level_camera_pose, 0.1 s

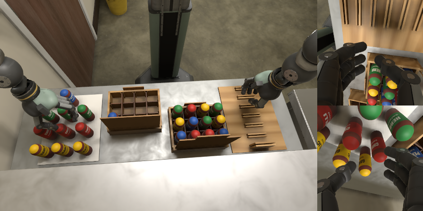R -321 600 198, 20 96 -20, 75 -2 66, 48, tips 0 -34 145, 23 32 147, 0 32 147, -23 32 146. L 347 598 295, -1 99 15, 6 16 -99, 15, tips 0 17 145, 23 -15 146, 0 -15 146, -23 -15 146. Base. Camera 769, 1 92 39, 100 -1 0
R420650299520596480575498566048t500500500i500500500m500500500r500500500 L587649324499599515506516401015t500500500i500500500m500500500r500500500 B500500500

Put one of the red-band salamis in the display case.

R413652297520596479575499566048
